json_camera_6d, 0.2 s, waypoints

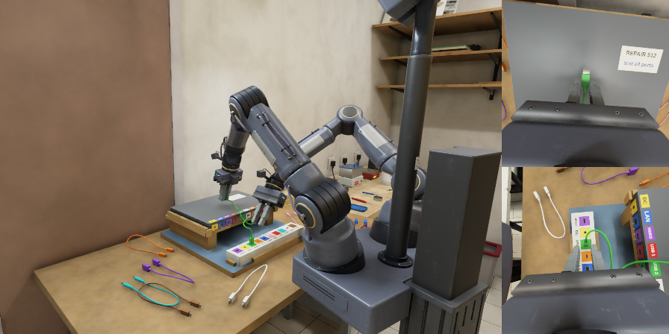R 26 189 1106, -42 87 -23, -73 -18 66, 21. L -107 119 1274, -21 90 37, 68 -14 72, 15. Base. Camera 543, 2 -98 -21
{"right": {"position": [0.026, 0.189, 1.106], "rotation": [-0.536, -0.452, -0.713, -0.729, -0.177, 0.661], "gripper": 0.021}, "left": {"position": [-0.107, 0.119, 1.274], "rotation": [-0.699, -0.406, 0.588, 0.683, -0.137, 0.717], "gripper": 0.015}, "base": [0.000, 0.000, 0.000]}

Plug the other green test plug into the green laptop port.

{"right": {"position": [0.067, 0.145, 1.126], "rotation": [-0.537, -0.343, -0.771, -0.747, -0.231, 0.623], "gripper": 0.021}, "left": {"position": [-0.107, 0.119, 1.274], "rotation": [-0.699, -0.407, 0.588, 0.683, -0.136, 0.718], "gripper": 0.000}, "base": [0.000, 0.000, 0.000]}
